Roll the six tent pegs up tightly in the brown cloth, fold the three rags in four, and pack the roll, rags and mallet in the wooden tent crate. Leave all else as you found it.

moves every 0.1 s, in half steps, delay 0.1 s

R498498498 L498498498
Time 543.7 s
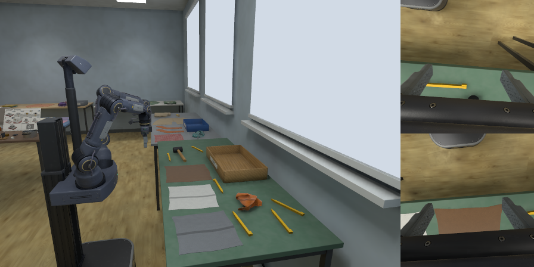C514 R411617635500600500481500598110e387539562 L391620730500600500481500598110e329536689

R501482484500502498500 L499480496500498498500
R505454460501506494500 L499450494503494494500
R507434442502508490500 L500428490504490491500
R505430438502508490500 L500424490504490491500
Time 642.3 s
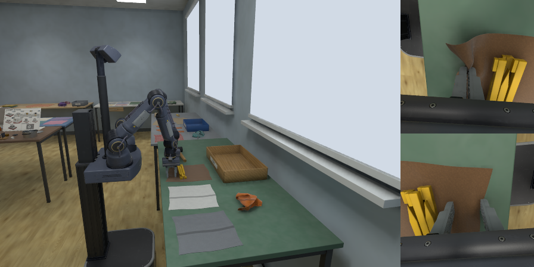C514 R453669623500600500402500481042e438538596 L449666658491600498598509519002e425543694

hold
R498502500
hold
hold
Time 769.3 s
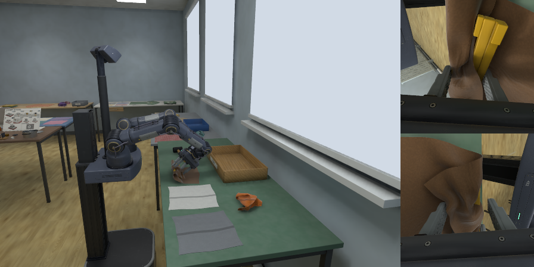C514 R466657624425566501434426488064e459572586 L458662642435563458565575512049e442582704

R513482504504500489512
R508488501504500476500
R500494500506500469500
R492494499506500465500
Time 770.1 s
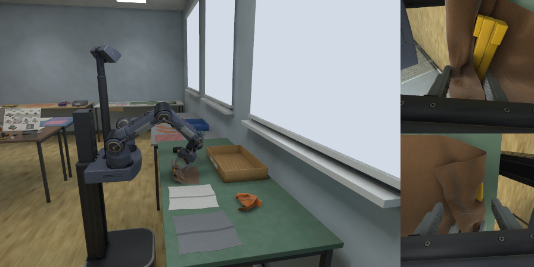C514 R467653625456589507411457483076e449553579 L458662642435563458565575512049e442582704

R490496498506500465500
R490496498507502463500
R490496498507500463500
R490496498507500463500
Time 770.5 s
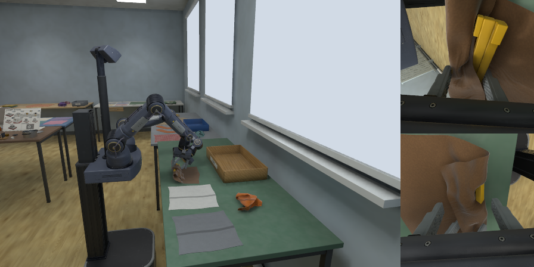C514 R466652624481597512403483482076e440542575 L458662642435563458565575512049e442582704

R490496498506500465500
R490498498506500465500
R490498500506500465497
R489498506506500465500
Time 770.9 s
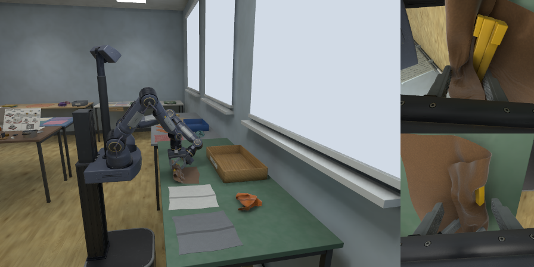C514 R464652624507598516402510482076e431533576 L458662642435563459565575512049e442582704

R488500512506500467500
R485504516507500473500
R485502518506500479496
R487498516504500480500
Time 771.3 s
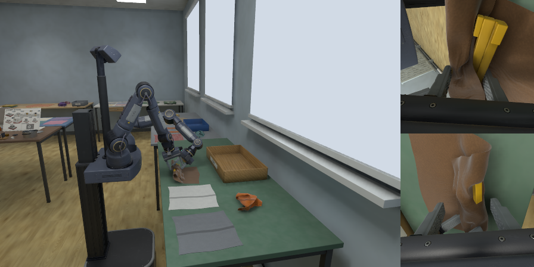C514 R461653626528594521407532482072e423526592 L458662642435563459565575512049e442582704

R491496515504500478497e444508648
R490498519505500472500e438530659
R489498524506500469497e435550657
R489498528504502468500e434560636
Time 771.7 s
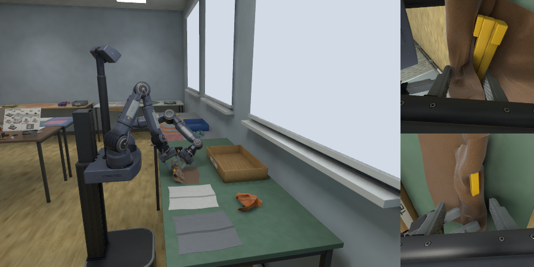C514 R459653630543587524414548484066e411527624 L458662642435563459565575512049e442582704

R489498526503500470500e441562613
R493498515504500480500
R497500504
hold
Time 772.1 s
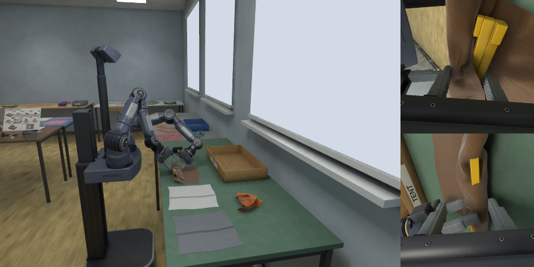C514 R458652634558577526423562486066e399538647 L458662642435563458565575512049e442582704

hold
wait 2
R500502500
R504506501
R506508501
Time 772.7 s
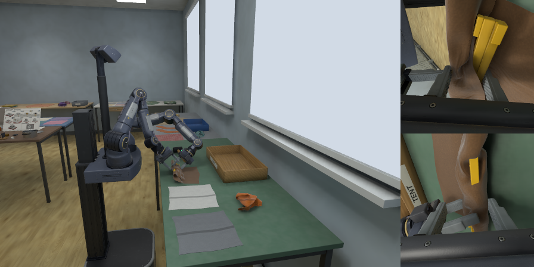C514 R458653634558577526423562486066e400539647 L458662642435563458565575512049e442582704

R506508501
R504508501
R504508501
R506508501
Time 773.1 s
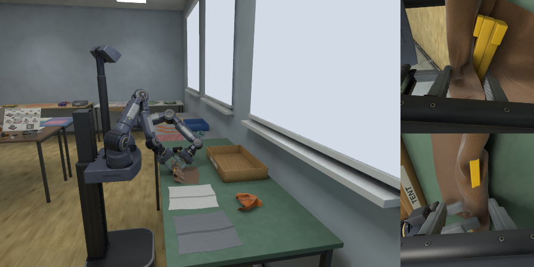C514 R459655635558577526423562486066e402541649 L458662642435563458565575512049e442582704

R506508501
R504508499
R504508499
R506508501
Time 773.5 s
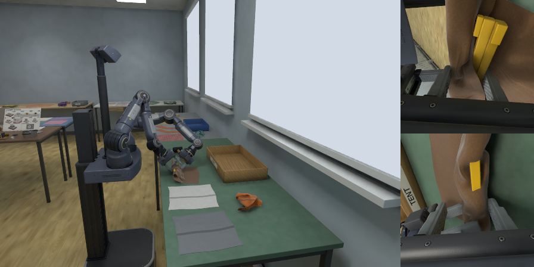C514 R461657635558577526423562486066e404543650 L458662642435563458565575512049e442582704

R506508501
R506506501
R504506501
R504508501
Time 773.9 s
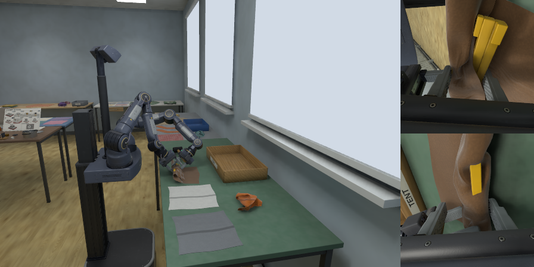C514 R462659635558577526423562486066e406545651 L458662642435563458565575512049e442582704

R506508501
R506508501
R504508501
R504508499498500500497
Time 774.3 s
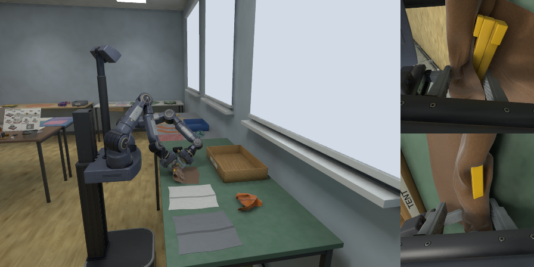C514 R464661636558577526423562486066e408547652 L458662642435563458565575512049e442582704

R506508499
R506508501
hold
R500500500
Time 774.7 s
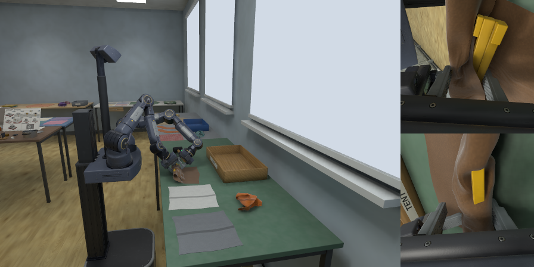C514 R465663636558578526423562485066e409549653 L458662642435563458565575512049e442582704

hold
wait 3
R496502499500500500494
R494502497502500500487
R494502497
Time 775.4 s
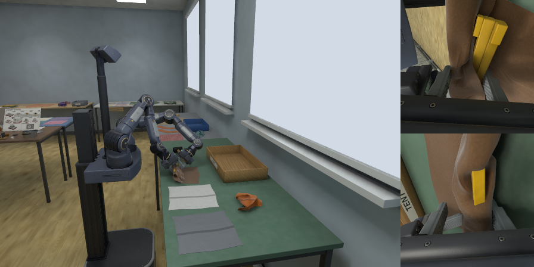C514 R466663636558578526423562485063e409550653 L458662642435563458565575512049e442582704

R494504499500500500481
R494504499
R494502499
hold
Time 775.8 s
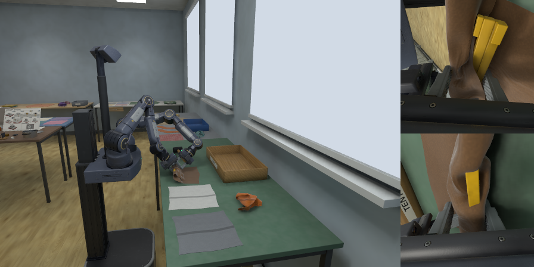C514 R465664636557578526423562485044e410551653 L458662642435563458565575512049e442582704

hold
hold
R498500500500500500496
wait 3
R498498498500500500496
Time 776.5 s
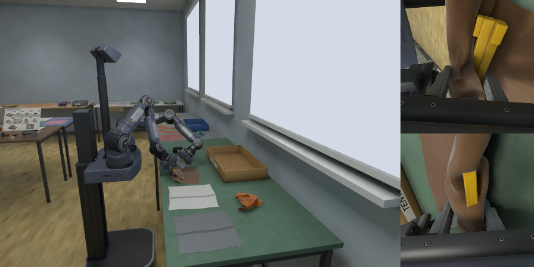C514 R464665636557578526423562485040e410551654 L458662642435563458565575512049e442582704

hold
R498498500500500500496
hold
R500498500502500500496
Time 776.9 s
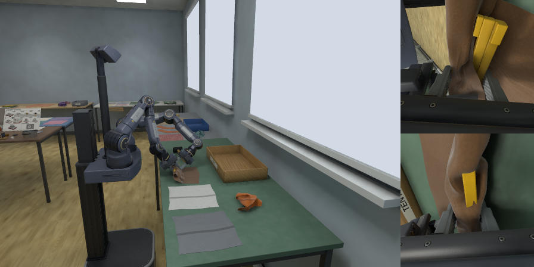C514 R464664636557578526423562485033e410551654 L458662642435563458565575512049e442582704

hold
R500498500500500500496
L496500499500500500500
R498498500500500500496
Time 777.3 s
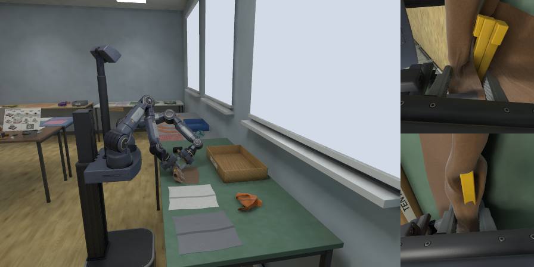C514 R464664636557578526423562485028e410551653 L458662642435563458565575512049e442582704

hold
hold
hold
hold
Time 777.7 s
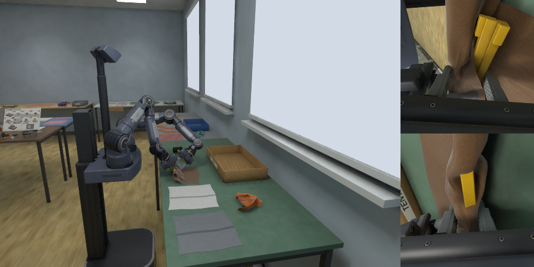C514 R464664636557578526423562485028e410551654 L458662642434563458564575512049e442582704

hold
hold
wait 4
L496498497500500500490
L494496497500498500513
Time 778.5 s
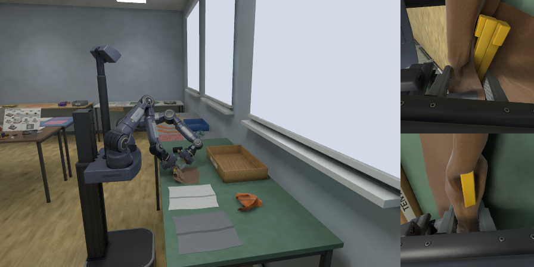C514 R464664636557578526423562485028e410551654 L458662642434563458565575512049e442582704

hold
L492494497
hold
R498500500500500500496
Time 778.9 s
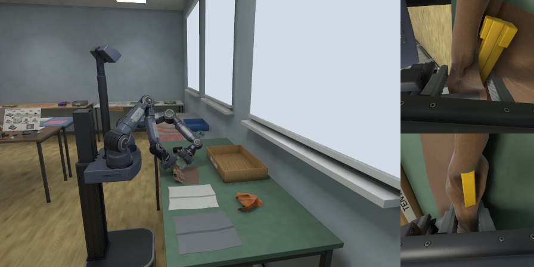C514 R464664636557578526423562485026e410551653 L458661642435563458564576513062e442582705

hold
R498498500
hold
hold
hold
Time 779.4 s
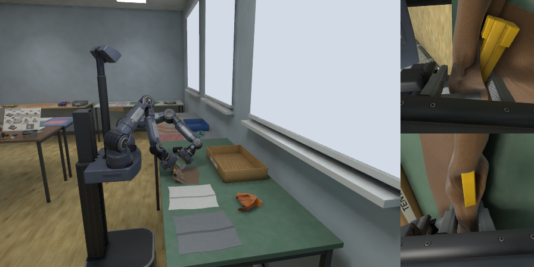C514 R464664636557578526423562485026e410551653 L457661642435563458564576513062e442581705

L500498500
L510490502
L517480505498500500503
L521476506
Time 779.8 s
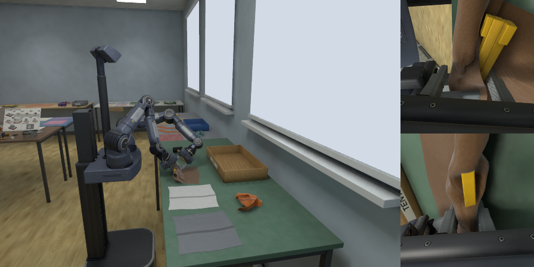C514 R464664636557578526423562485026e410551653 L459660642435563457564576512062e442582705

L523476506500502500509
L524478504
L519482508500500498505
L509488518501500494500
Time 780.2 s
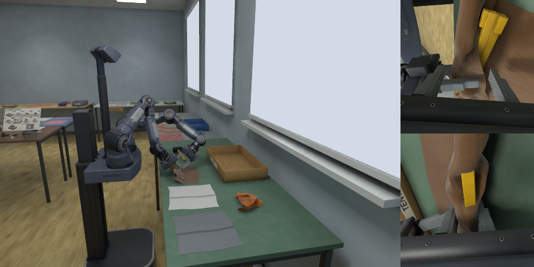C514 R464665636557578526423562485026e410551653 L464655644434563458565575512075e442582703

L497494528502500488505
L492498533503500486500
L492500531502500488500
L494500519
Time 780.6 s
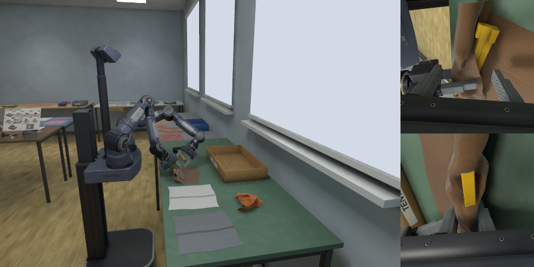C514 R464664636557578526423562485026e410551653 L464654650440568458570570513080e440577707

hold
hold
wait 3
L496498497
hold
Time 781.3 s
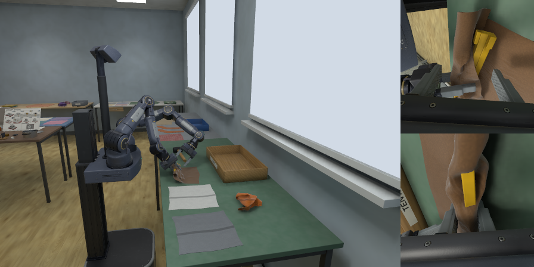C514 R464664636557578526423562485026e410551653 L464654651441569459571569513080e439575709

L498498498
hold
hold
R496500497498502512500 L492498509502500488500
R494502497496502524500 L488496520506498481500
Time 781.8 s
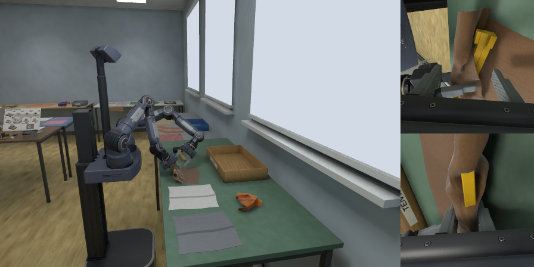C514 R464664636557578526423562485026e410551653 L464654651441569459571569513080e439575709

R492502497496500532500 L487492526506498477500
R492502497496500532500 L488494522506500477500
R493500495494500531500 L491496515504500476500
R491500496495500530500 L493496507504500478500
